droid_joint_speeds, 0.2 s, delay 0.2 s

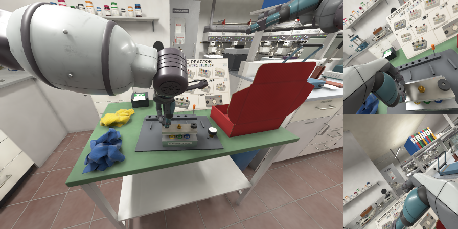R joints 80 60 8 134 -132 81 -77, 650 -362 452, 78 57 -26, 62 -75 24, 119, tips 21 -14 152, 30 130 154, 6 130 155. L joints 151 23 -103 119 73 -87 107, 657 -64 120, 0 1 -100, -98 -19 0, 19, tips 21 -38 153, 34 -77 155, 9 -78 154. Torso joints 285. Camera 264 -17 405, 83 -16 -54, -19 -98 0

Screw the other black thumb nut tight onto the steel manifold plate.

[0.00, 0.00, 0.00, 0.00, 0.00, 0.00, 0.00, 0.00, 0.000, 0.000, 0.000, 0.000, 0.000, 0.000, 0.000, 0.000, 0.000, -0.03, -0.01, -0.02, 0.01, -0.04, 0.00, 0.02, 0.96, 0.000, 0.000, 0.000, 0.000, 0.000, 0.000, 0.000, 0.000, 0.000, 0.000]
